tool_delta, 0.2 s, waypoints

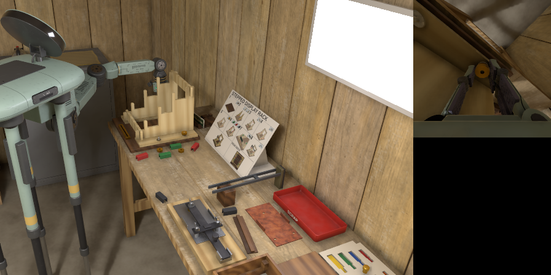R -220 990 2162, 8 99 -10, 44 6 90, 28. Base. Camera 1051, 2 48 88, 100 -4 0

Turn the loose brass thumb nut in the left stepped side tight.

R500500500500500555495 B500500500
